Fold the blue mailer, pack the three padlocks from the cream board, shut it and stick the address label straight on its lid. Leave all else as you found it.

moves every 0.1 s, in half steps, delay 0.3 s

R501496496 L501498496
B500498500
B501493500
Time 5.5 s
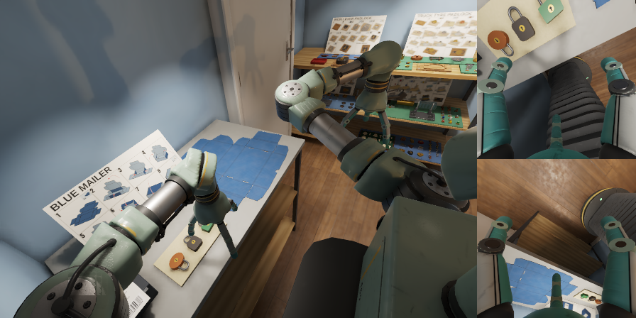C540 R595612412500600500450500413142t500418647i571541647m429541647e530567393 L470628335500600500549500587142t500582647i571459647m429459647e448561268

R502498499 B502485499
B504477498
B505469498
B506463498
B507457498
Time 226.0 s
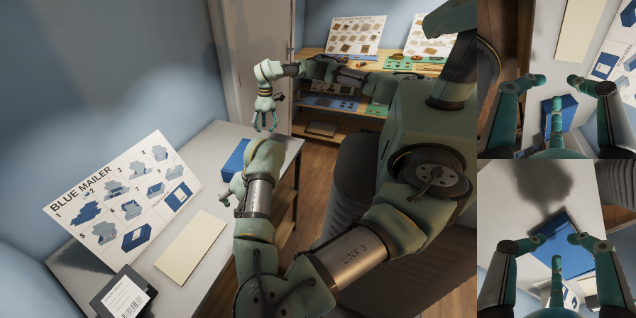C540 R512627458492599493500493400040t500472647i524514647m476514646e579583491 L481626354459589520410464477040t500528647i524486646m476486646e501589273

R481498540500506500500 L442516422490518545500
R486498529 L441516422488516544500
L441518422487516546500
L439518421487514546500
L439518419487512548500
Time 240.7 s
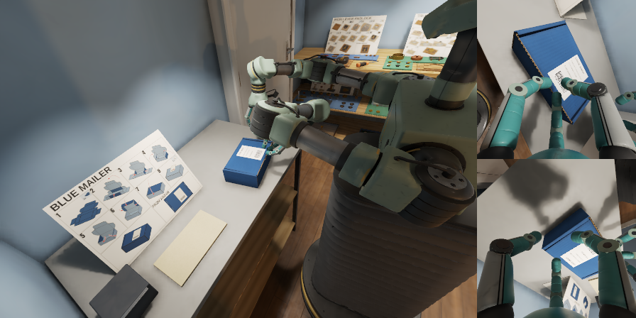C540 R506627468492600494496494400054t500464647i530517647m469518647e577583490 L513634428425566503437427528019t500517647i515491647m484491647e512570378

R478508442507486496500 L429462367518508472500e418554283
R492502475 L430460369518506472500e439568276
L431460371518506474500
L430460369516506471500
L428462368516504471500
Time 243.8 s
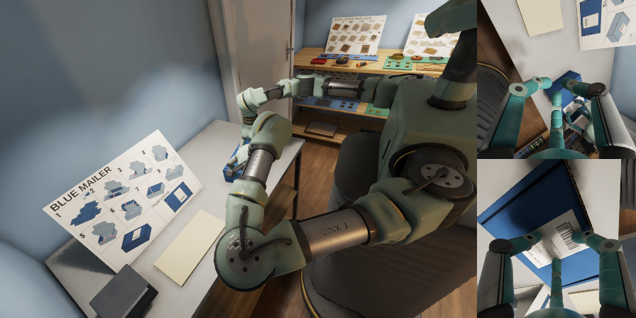C540 R497643438497600501513502401055t500465647i531518646m469518646e559591472 L486617375458586529415452520018t500517647i515491647m486492646e492584293

R531416539498516501500t500501500i501500500m499501500
R551426566495526503500i498498500m502499500
R566438586495536503500m503498500
R572448601493540504500 Li501500500
R573452603493542504500
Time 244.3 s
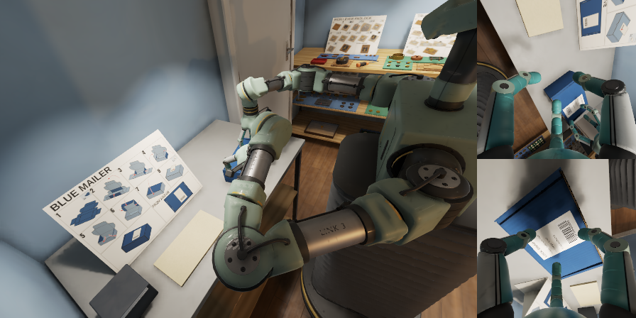C540 R500631443497600500507500400074t500456646i539523647m460523647e563583477 L486617375458586529415452520059t500538647i532481647m467481646e492584293

R575454603491542504500
R575454603491544502500
R575452603491544502500
R564460586491536502500
R541474555
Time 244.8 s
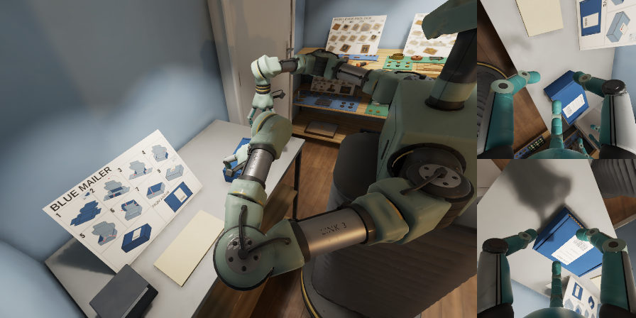C540 R514622463493600496478495403071t500457647i538522647m462522647e582576492 L486617375458586529415452520060t500538647i533481647m467481646e492584293

R520488524498510499500
hold
hold
hold
hold
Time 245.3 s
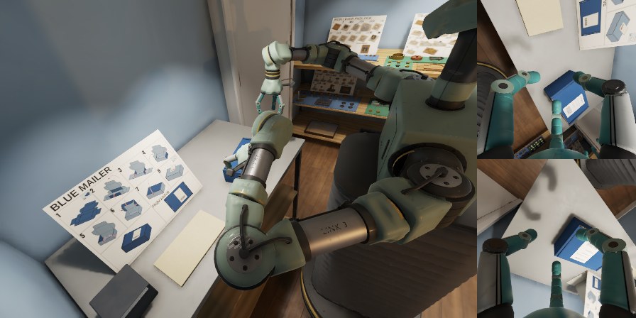C540 R522617474491599494463491407071t500457647i538522647m462522647e593574498 L486617375458586528415452520060t500538647i533481647m467481646e492584293

hold
hold
hold
hold
hold
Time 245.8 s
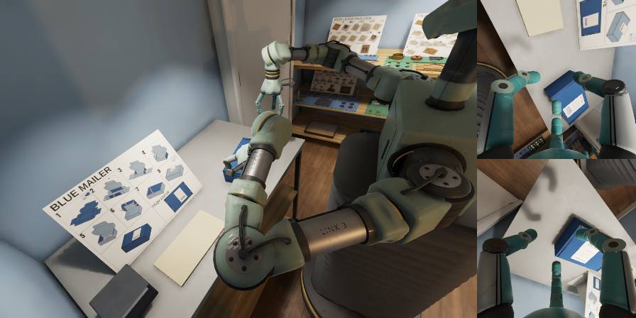C540 R522617474492599494463491408071t500457647i538522647m462522647e593573498 L486617375458586528415452520060t500538647i533481647m467481646e492584293

hold
hold
hold
hold
hold
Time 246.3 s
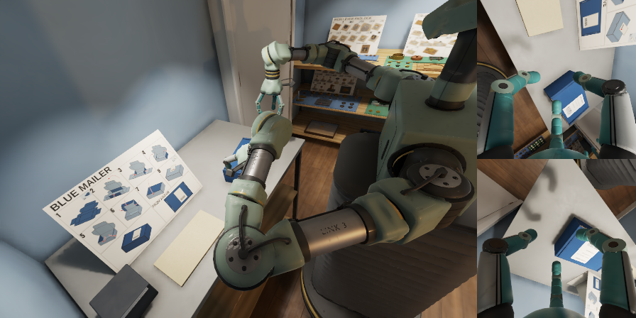C540 R522617474492599494463492408071t500457647i538522647m462522647e593573498 L486617375458586528415452520060t500538647i533481647m467481646e492584293

done
